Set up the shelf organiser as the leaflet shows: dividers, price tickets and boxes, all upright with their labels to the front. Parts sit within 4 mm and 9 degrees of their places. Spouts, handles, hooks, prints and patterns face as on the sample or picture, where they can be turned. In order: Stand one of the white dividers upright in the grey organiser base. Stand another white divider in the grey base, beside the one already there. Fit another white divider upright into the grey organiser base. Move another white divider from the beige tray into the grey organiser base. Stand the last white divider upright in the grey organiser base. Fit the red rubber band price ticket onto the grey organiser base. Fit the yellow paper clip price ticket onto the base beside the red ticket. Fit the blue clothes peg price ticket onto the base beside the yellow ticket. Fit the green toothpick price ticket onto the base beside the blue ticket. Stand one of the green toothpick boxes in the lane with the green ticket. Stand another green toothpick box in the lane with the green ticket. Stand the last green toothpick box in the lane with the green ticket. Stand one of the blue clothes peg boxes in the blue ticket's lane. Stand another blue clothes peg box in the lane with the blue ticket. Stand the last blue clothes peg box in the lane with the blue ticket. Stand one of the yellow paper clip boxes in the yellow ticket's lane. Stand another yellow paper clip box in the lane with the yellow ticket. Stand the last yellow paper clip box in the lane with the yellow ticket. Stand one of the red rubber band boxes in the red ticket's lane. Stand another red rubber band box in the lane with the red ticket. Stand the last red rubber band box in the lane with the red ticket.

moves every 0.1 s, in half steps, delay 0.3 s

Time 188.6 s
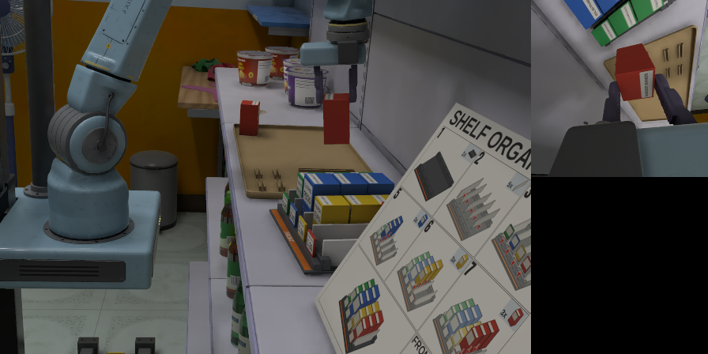C519 R537556519513599503401513511043e460491556

R507516375497478493500
R506532383495480495500
R506542414497486495500e543530453
R504540448498490498500
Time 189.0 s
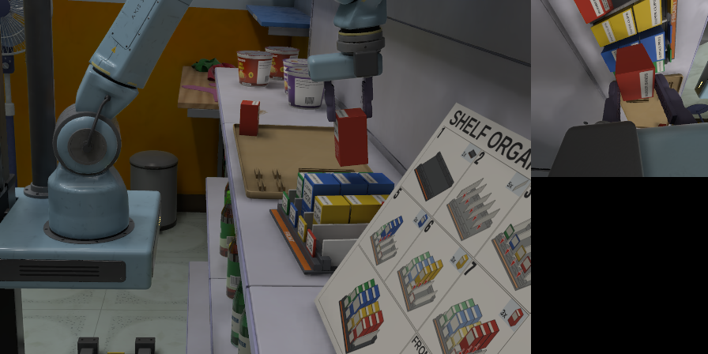C519 R539556491517599504402517493043e471495543

R502524478
hold
hold
R500500500
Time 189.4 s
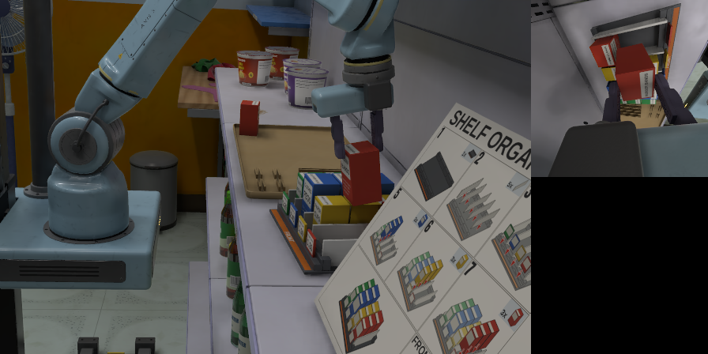C519 R541564472519598504404519481043e480501532

hold
R500500500
hold
R502510502
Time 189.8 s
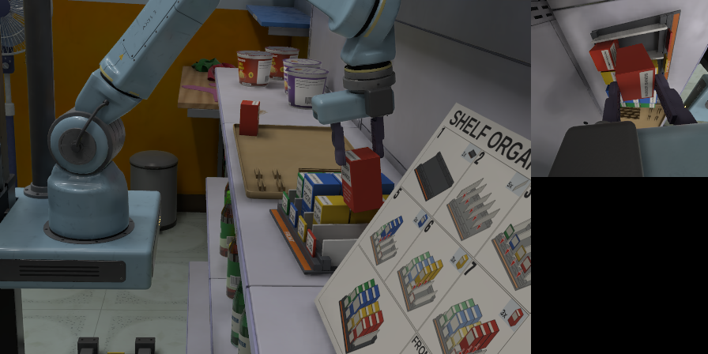C519 R541565471519598504404519480043e480501531

R506528501498500498500
R510546502
R511558504
R512560502
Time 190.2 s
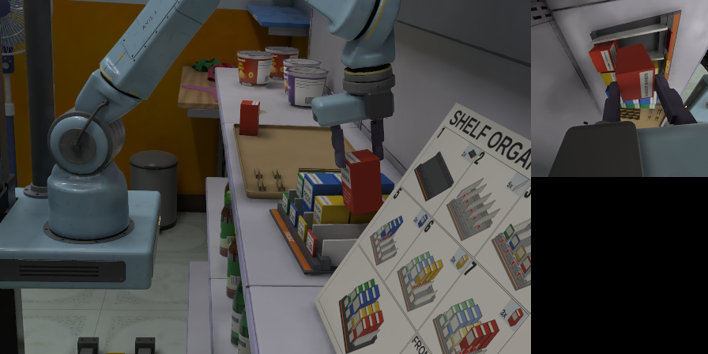C519 R541567471519598503404519480043e480501531

R510554502
R506540501
R504528501
R502516500
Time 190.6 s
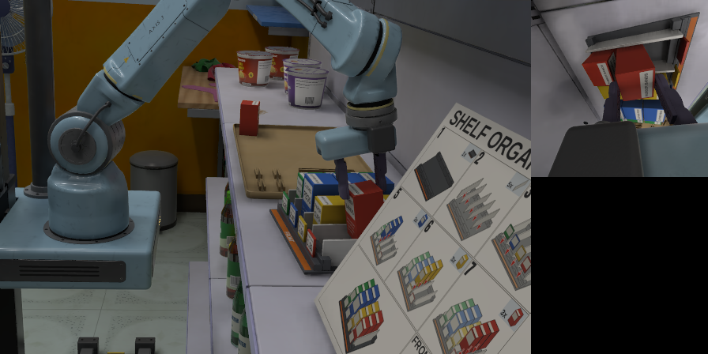C519 R544579472520598503404520480043e484504531

R502506500
hold
hold
R500500500500500500507
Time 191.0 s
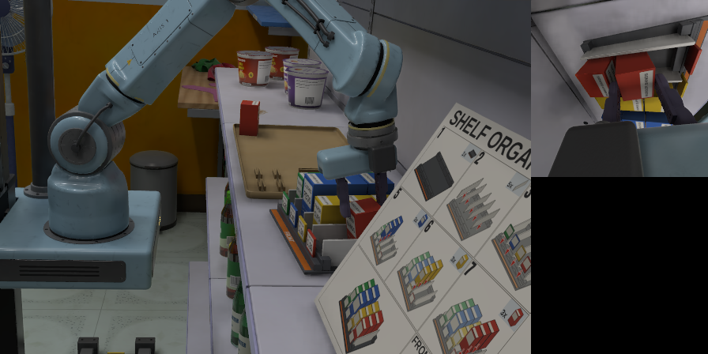C519 R544584472520598503404520480043e487507531

hold
hold
hold
hold
R504498501
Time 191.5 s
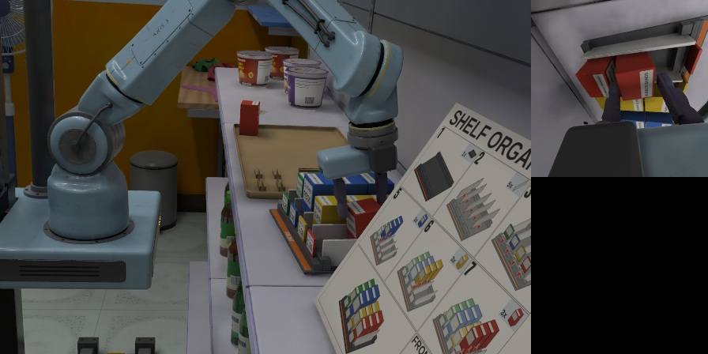C519 R545584472520598503404520480050e487507531

R512496502
R513486508500498500500
R505472515500494500500
R491458539496482499500
R477454569494466501500
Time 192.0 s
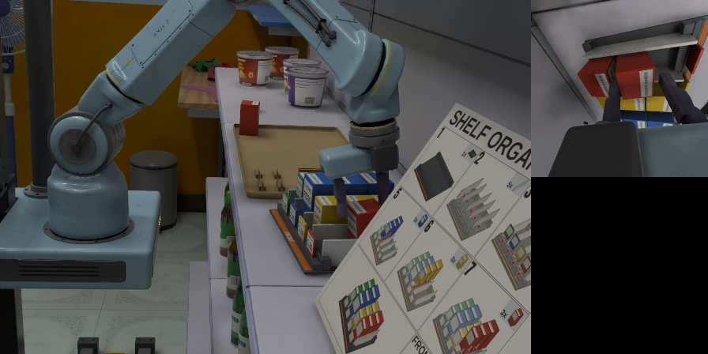C519 R546584472520598503404520480050e488507531

R467464600491454502500
R462484613489448502500
R461496621489444502500
R459500620489442504500
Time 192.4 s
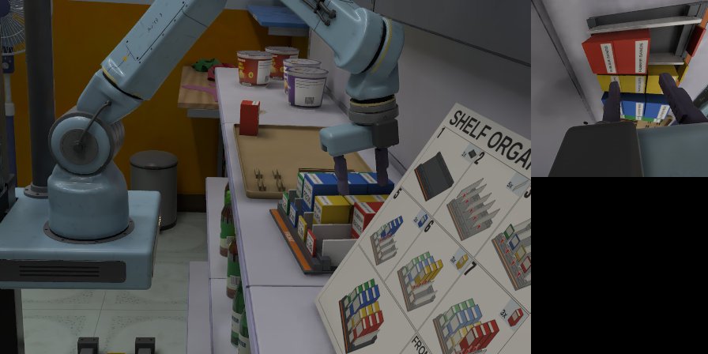C519 R544576481519598503408519467050e481501536

R457500620491442504500e427468533
R459500620491444502500e430474526
R459500619491444502500
R459500619491442502500
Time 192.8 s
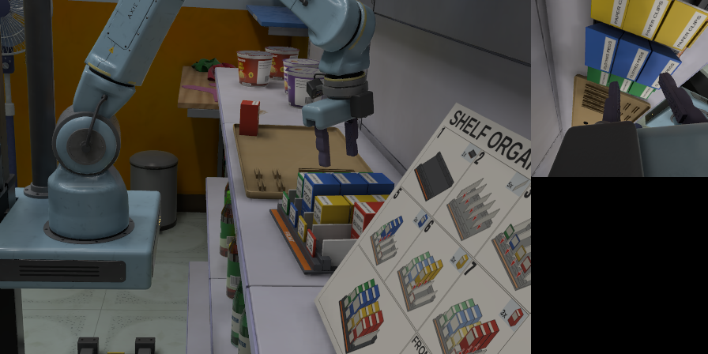C519 R536574506516599502429513431050e464492545

R459500619493442503500
R459500620493444505500
R459500620493442505500
R459500619493442503500
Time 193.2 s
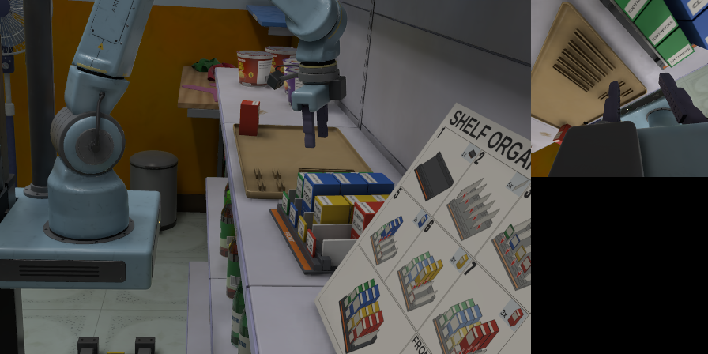C519 R527574532514599502464507407050e449487549

R459500620495442503500
R459498620495444503500
R459500620495444503500
R459500620495442503500
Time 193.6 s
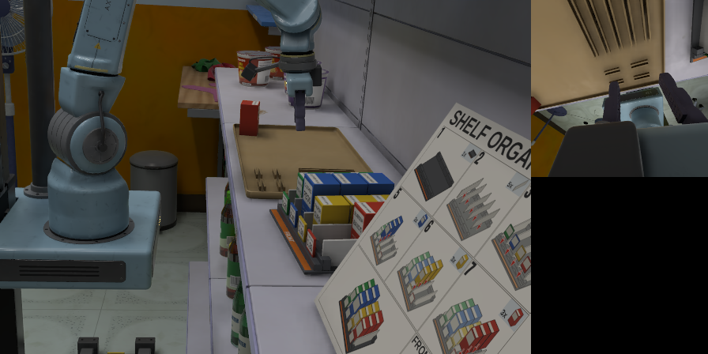C519 R518574558510599501506501400050e441485550

R459500619495442503500
R459502620497442504500
R459504619497444504500
R461512619497444504500e512514557
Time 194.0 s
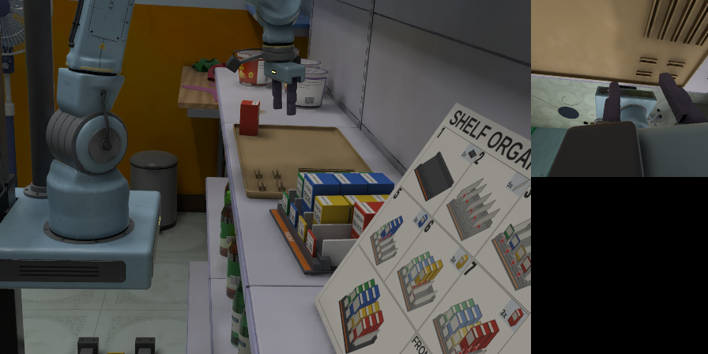C519 R509574584508600501548497412050e439485554

R459520620497442506500
R459526621499442506500
R462520615499444504500
R463510609500448502500
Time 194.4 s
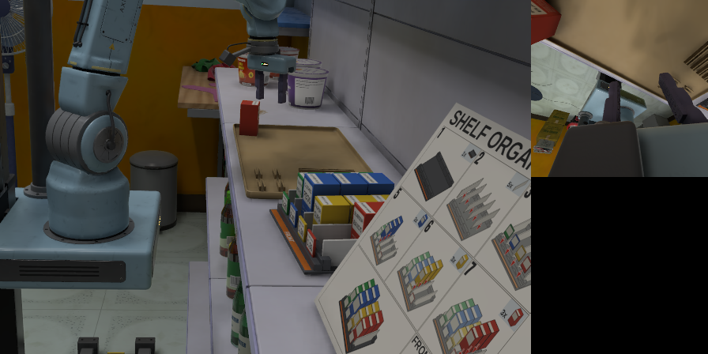C519 R500575610505600501580497440050e442487564

R469502590500458502500
R481500559502472502500
R490500531502484502500
R496500511
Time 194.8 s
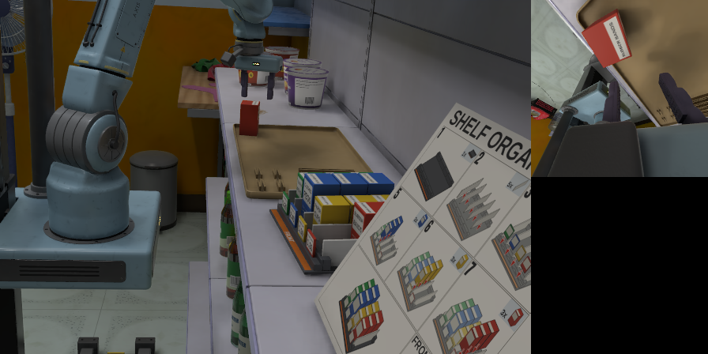C519 R491579635502600500598498479050e445492578

hold
hold
R502502498
R502514498
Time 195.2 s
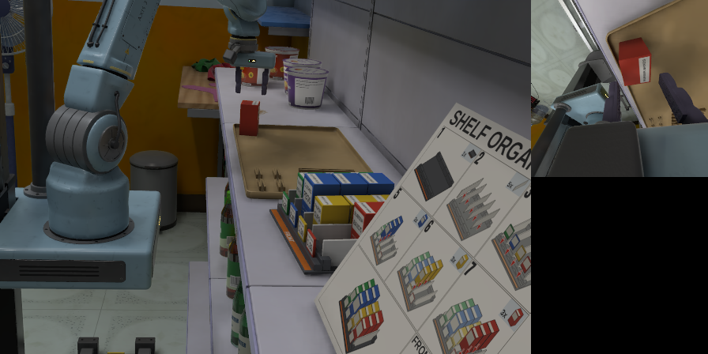C519 R488579644500600500600500493050e447495582

R502528498
R502536498
R504534499500502498500
R504520501
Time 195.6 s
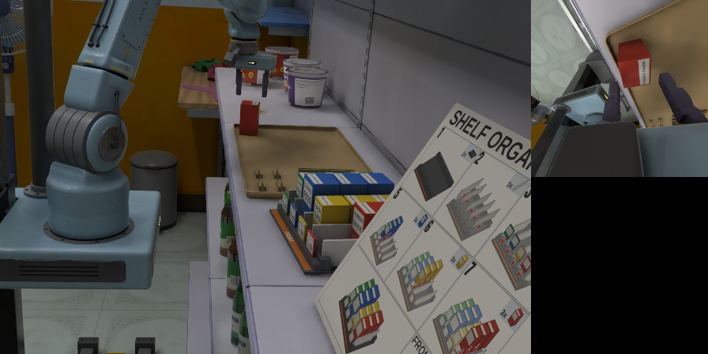C519 R488581644500600500600500493050e447495583

R500506500500500500500
hold
R500500500500500500492
hold
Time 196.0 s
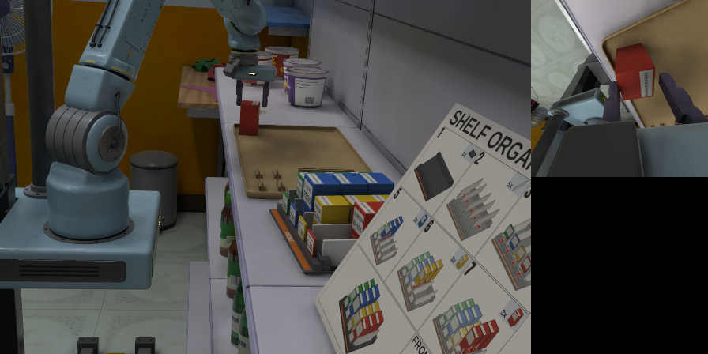C519 R489587644501600500600499492050e449496585

hold
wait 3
R500482498
R501460494500502500500
R506432477500512498500
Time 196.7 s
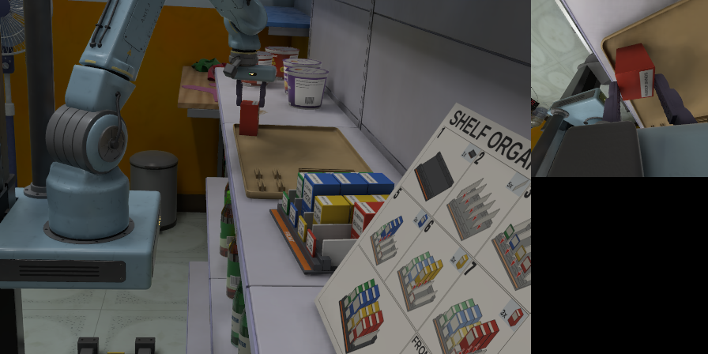C519 R489587644501600500600499492043e449496585

R513412452500524498500
R520400416500538498500
R527404389500550498500
R529428377503558496500
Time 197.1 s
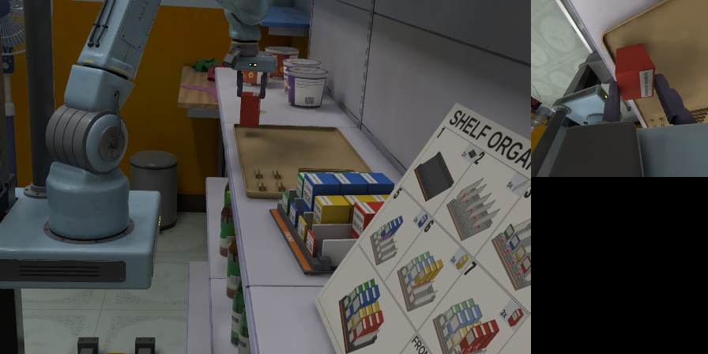C519 R490579642501600500599499489043e447494581

R530456373503560496500
R530482371501560496500
R530496371502560498500
R530500371502562498500
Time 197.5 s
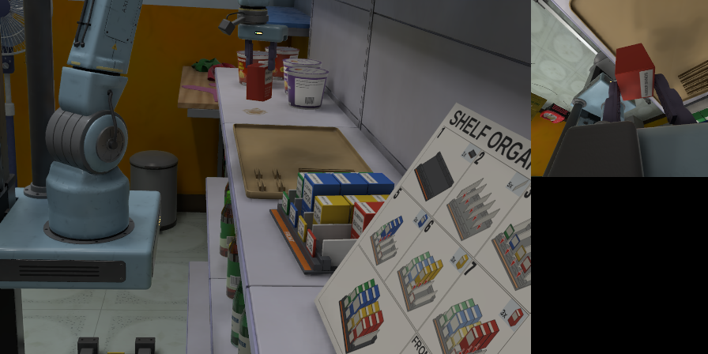C519 R495559620503600501589498455043e439486563

R530500371503560496500
R530500373503560496500
R530500371505560497500
R530500373505560497500
